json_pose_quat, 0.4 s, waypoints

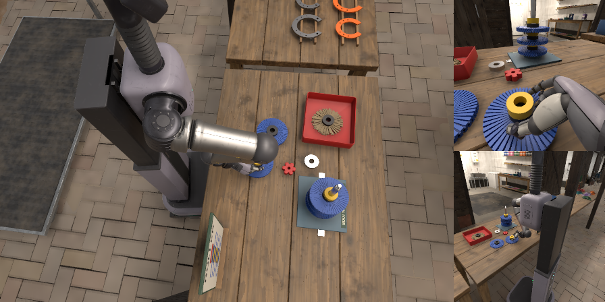R 323 -110 32, 60 44 -67, 59 -81 0, 43, tips 13 1 104, 12 77 106, 5 36 62, -9 34 55. Base. Camera 282 -510 1141, -6 38 -92, 100 -3 -8
{"arm": {"position": [0.323, -0.110, 0.032], "rotation": [0.126, -0.868, -0.285, -0.387], "gripper": 0.043, "thumb": [0.013, 0.001, 0.104], "index": [0.012, 0.077, 0.106], "middle": [0.005, 0.036, 0.062], "ring": [-0.009, 0.034, 0.055]}, "base": [0.000, 0.000, 0.000]}

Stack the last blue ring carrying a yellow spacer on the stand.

{"arm": {"position": [0.327, -0.107, 0.023], "rotation": [0.126, -0.868, -0.286, -0.387], "gripper": 0.038, "thumb": [0.013, 0.007, 0.105], "index": [0.013, 0.073, 0.106]}}
